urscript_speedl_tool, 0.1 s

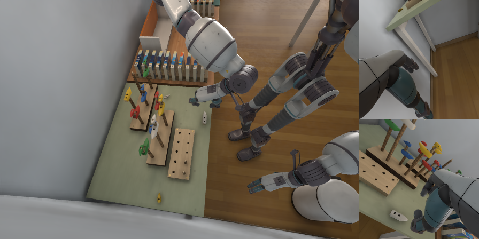R 63 729 448, -5 99 14, -99 -7 14, 26, tips 24 26 133, 25 91 136, 8 55 93. L 352 975 122, 0 100 0, 96 0 28, 119, tips 21 14 152, 30 -130 154, 6 -130 154. Base. Camera 1627, -7 89 46, 100 8 0

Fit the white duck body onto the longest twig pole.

speedl(in_tool([0.032, -0.021, 0.221, 0.00, 0.00, 0.00]), a=5) # right
rq_move(197) # right
set_thumb([0.000, 0.000, 0.000]) # right
set_index([0.000, 0.000, 0.000]) # right
set_middle([0.000, 0.000, 0.000]) # right
speedl(in_tool([0.000, 0.000, 0.000, 0.00, 0.00, 0.00]), a=5) # left
rq_move(0) # left
set_thumb([0.000, 0.000, 0.000]) # left
set_index([0.000, 0.000, 0.000]) # left
set_middle([0.000, 0.000, 0.000]) # left
set_base([0.000, 0.000, 0.00])
